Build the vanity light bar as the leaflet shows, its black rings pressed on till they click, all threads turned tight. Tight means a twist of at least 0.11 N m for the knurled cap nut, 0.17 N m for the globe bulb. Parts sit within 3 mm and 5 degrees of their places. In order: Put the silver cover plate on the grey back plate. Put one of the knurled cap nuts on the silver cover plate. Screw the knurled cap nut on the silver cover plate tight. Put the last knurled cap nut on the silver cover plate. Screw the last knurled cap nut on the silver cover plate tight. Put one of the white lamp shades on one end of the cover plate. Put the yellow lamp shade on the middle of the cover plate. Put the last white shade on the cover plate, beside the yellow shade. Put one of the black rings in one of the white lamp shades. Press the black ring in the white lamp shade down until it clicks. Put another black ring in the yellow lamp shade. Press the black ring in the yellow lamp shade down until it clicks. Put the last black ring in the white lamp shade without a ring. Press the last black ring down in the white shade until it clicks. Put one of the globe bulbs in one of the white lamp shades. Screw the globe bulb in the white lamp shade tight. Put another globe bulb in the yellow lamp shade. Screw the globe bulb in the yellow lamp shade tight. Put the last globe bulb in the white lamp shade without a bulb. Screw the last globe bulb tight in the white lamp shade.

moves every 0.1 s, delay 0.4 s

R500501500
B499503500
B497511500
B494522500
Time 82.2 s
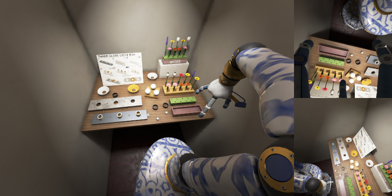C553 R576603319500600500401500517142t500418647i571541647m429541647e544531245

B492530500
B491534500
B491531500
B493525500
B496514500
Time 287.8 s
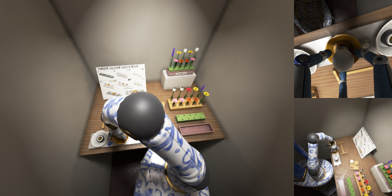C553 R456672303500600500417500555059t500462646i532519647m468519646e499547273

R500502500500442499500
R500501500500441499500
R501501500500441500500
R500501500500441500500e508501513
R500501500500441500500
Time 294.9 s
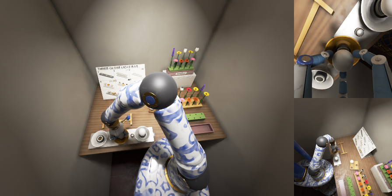C553 R455672303500600500524500403051t500467646i529517646m471517646e509549291

R501501500499559500500t500508497m510493496
R500501500499559500500
R500501500500559500500e490498482
R500501500500559500500
R500500500500559500500
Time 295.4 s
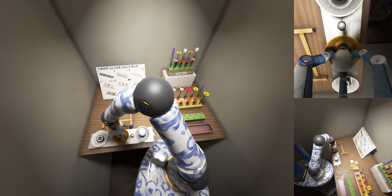C553 R455673303500600500438500422047t500468646i528516646m473516646e504547283

R500500500500559501500
R500501500500559501500
R500501500500559500500
R500500500500559500500
R500500500500559500500e491502482
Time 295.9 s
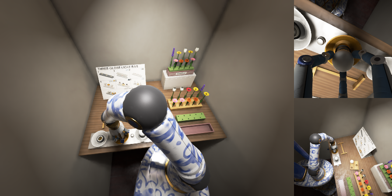C553 R456673303500600499401500517047t500468646i528516646m473516646e500547275

R500501500500558500500
R500501499500558500500
R500500500500559501500
R500500500500559501500
R500501500500559500500
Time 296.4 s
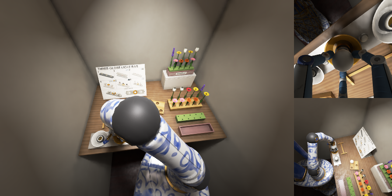C553 R455673303500600499466500594047t500468646i528515646m473516646e495548268

R500501500500559500500e489506481
R500500499500559500500
R500500499500556500500t500506499i493495498m508495498
R500500500500543500500t500502499i497498499m502498499
R500500500500527500500t500499500i500501500m499500500
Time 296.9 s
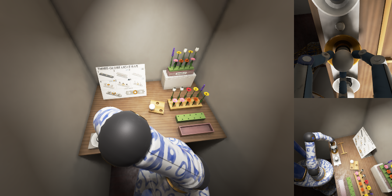C553 R455673303500600499565501576047t500468646i527516646m473516646e490551260

R500501500500513500500t500498500i501501500m499500500
Rt500498500i501501500m498500500
Rt500497500i502501500m498501500
Ri502502500m497501500
Rt500498500
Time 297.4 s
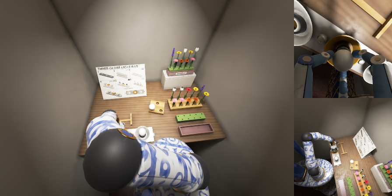C552 R455673303500600499599500513049t500467646i529516646m472517646e487553255

R501501500500499500500t500498500i502501500m498501500
R501501500500492500500
R501501500501482500500i501501500
R501501500501465500500
R501501500500450499500e508494511
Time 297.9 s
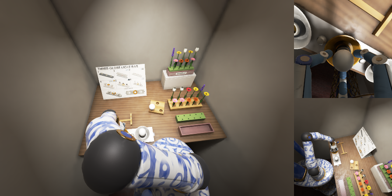C553 R455673303500600500600500509057t500464646i531518646m468518647e487553254

R501501501500443499500m499500500
R500501500500442500500
R500500500500441500500
R500500500500441500500
R500501500500441499500
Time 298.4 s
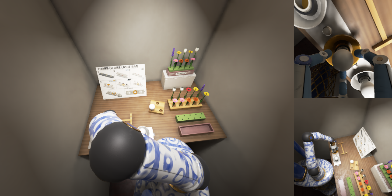C553 R456673303500600500572500569059t500463646i532519646m468519647e490551259

R500501500500441499500
R500501500500441499500
R500501500500442500500e508497513
R500501500500442500500
R500501500500441499500
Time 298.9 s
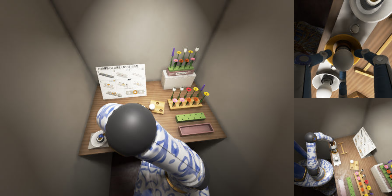C553 R456673303500600500475500597059t500463646i532519646m467519647e495548268

R501501500500441499500
R500501500500441499500
R500501500500441499500
R500501500500441499500
R501501500500442500500e508500513
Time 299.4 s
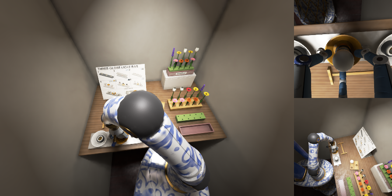C553 R456673303500600500403500526059t500463646i532519646m467519647e500547275

R501501500500442500500
R500501499500441499500
R500502500500441499500
R500502500500441499500
R500501500500444499500t500502500i498498500m503499500
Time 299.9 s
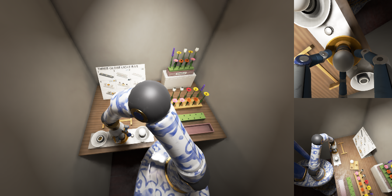C552 R456673303500600500430500429059t500463646i532519646m467519647e504547283

R500501500500459500500t500504500i496497500m504498500
R500501500500477500500m504498500
R501501500500496500500t500504500i496498500m504498500
R500501500500511500500t500504500i496498500m504498500e497498493
R500501500500533500500i496498500m501500500
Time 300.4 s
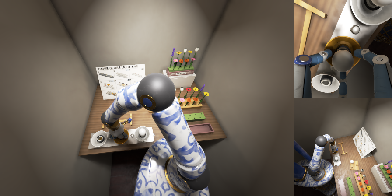C553 R456673303500600500519500402055t500464646i531518646m469518647e508549291

R500501500500550501500t500499500i499500500m501499500
R500501500500559501500t500503499i495498498m505496498
R500501500500561501500t500507498i490495497m509493497
R500501500500561501500t500509498i488494496m512492496
R500501500500561501500
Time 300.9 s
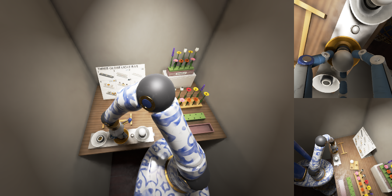C552 R456673303500600500485500401050t500467646i528516647m471518647e506548287

R500501501499561500500
R500501501499561500500e490499483
R500501500500561501500
R500500500501561501500
R501501501500560501500
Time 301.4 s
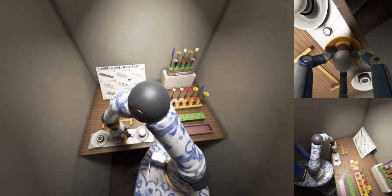C552 R456673303500600500405500468047t500469646i527515646m473517647e502547280

R501501501500560500500
R501501500500561500500
R501501500500561501500
R501501500500561501500
R501501500500560500500e490504481
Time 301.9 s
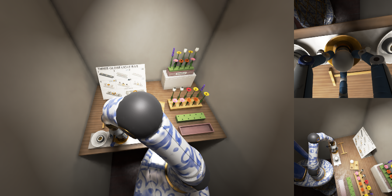C552 R456674303500600500428500569047t500469646i528515647m473517647e497548272

R501501500500560500500
R501500500500561500500i487496495m509492496
R501500500500561500500
R501500500501561500500
R501500500501561500500
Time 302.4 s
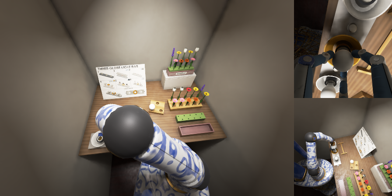C552 R456674303500600500528500596047t500468646i528515647m473517647e492550264

R501500500500557500500t500508497i486499496m508490496e489508480
R501501499500537500500i486501497m506488497
hold
Ri486502497m504486497
R501501500500501500500
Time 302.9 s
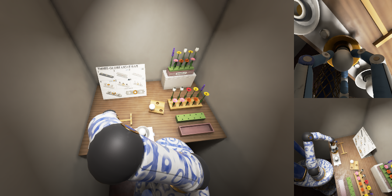C552 R456673303500600500595500531047t500468647i528512646m475520646e488552257

Rt500507498i489501498m505493498
R500500500t500502499i497500499m502498499
Rt500499500i501499500m500502500
R500500500t500499500i502499500
Rt500498500i502500500m499501500
R501500500t500498500i502501500m498501500
Rt500495500i505504500m494503500
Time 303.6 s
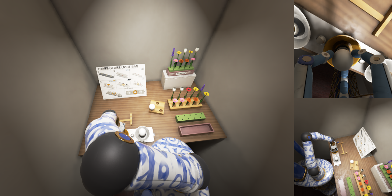C553 R456673303500600500600500509050t500466646i530513646m474520646e486554253

Rt500495500i505505500m493501500
R500500500i503505500m493500500
R500492500m496499500
R500483500t500499500i500502500m498499500
R502477501500498500500m499499500
R505475504500496500500i500501500
R513478514500492500500
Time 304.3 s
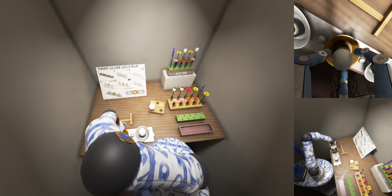C553 R456673303500600500600500509063t500460646i535518646m467521646e487553253

R524484526500488500500
R535491538500483500500
R543495546500479499500
R547497550500477499500
R548499551500477500500
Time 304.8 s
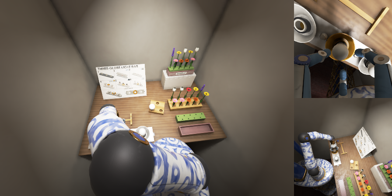C552 R458662306500600500599500515064t500460646i535520647m465520646e494548253

R548502551501477500500
R547504551501477499500e508506536
R547505551501477499500e507510538
R547507551500477499500
R543509546500479500500
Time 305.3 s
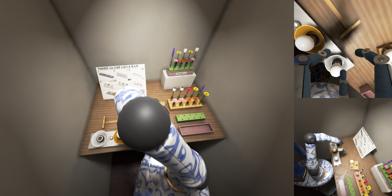C553 R482658332499600499585501553064t500460646i535520647m465520646e503545273

R537510540501481500500
R527512528501486500500
R517513518501490500500
R508509509501495500500
hold
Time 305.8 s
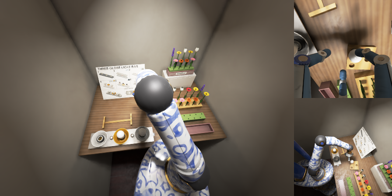C553 R505662357499600499558501581064t500460646i535520647m465520646e508551294

hold
hold
R500506499
R500512498500500499500
R500518498
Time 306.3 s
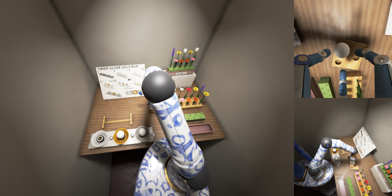C553 R511665364499600500548500588064t500460646i535520647m465520646e510554299

R499521498t500502500i498499500m502499500
R500521499t500503500i496498500m504498500
R500520500t500502500i498499500m501499500
R500517500t500505500i496498500m504497500
R500513500i496498500m504498500
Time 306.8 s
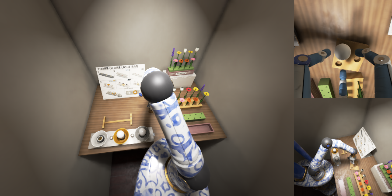C553 R511670364500600500548500588064t500460646i535520647m465520646e508556301

Rt500505500i496498500m504498500
R500503500t500505500i496497500m504498500
Rt500505500i496497500m504498500
Rt500501500i499499500m501499500
Rt500503499i495497499m505497499
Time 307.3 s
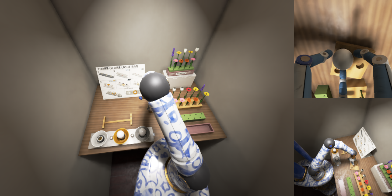C553 R511679363500600500548500588053t500465646i530517646m470517646e508560304

Rt500507498i491495497m509494497
R500500500t500509497i488493496m511493496
R500492500
R500482499500498500500
R495478496500490500500
R489480492500480500500
R479484485500468500500e501486482
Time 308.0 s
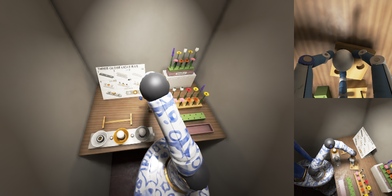C553 R511679363500600500548500588047t500468646i527516647m472516646e508560304

R470487479500458499500
R463490475499452499500
R461492474499450499500
R461494473499449500500
R460495472499449500500
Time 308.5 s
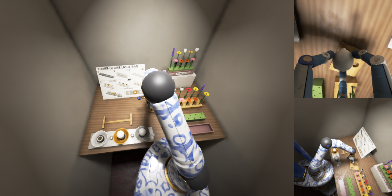C553 R505668359500600501515499599047t500469646i527516647m472516646e509552295

R460495473499449500500
R460496473500449500500
R460497473500449500500
R460498473499449500500e493499493
R460498473499449500500
